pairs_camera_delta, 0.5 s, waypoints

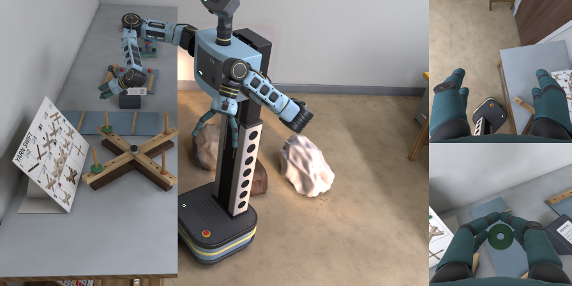R -509 -242 1835, -79 17 59, 43 -53 73, 0, tips 19 -8 130, 19 6 130, -19 30 131, -19 -30 131. L 2 -19 1262, -28 94 19, -96 -28 -3, 112, tips 19 66 131, 19 -66 131, -19 -66 131, -19 66 131. Base. Camera 1196, 7 -79 -61

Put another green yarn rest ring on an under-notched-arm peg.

R: position x=+38 y=+79 z=-193 rotation rx=+2.0 ry=-24.8 rz=-19.6 thumb thumb_x=+0 thumb_y=+1 thumb_z=-1 index index_x=+0 index_y=-3 index_z=-2 middle middle_x=+0 middle_y=-6 middle_z=-1 ring ring_x=+0 ring_y=+6 ring_z=-1 | L: position x=+0 y=+1 z=+0 rotation rx=+0.0 ry=+0.0 rz=+0.1
